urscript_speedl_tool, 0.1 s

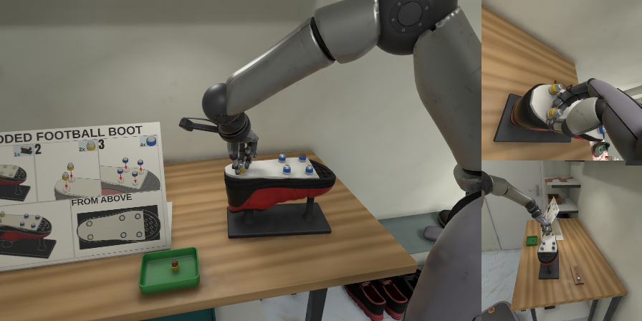R -1 326 592, 0 100 0, 44 0 90, 19, tips 12 23 104, 20 54 105, 5 56 106, -9 36 48. Base. Camera 510, 0 47 89, 100 0 0

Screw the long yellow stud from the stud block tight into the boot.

speedl(in_tool([-0.004, -0.002, -0.001, -0.01, 0.00, -2.06]), a=5)
rq_move(191)
set_thumb([0.000, 0.000, 0.000])
set_index([0.000, 0.009, 0.005])
set_middle([0.000, 0.000, 0.000])
set_ring([0.000, -0.005, 0.015])
set_base([0.000, 0.000, 0.00])
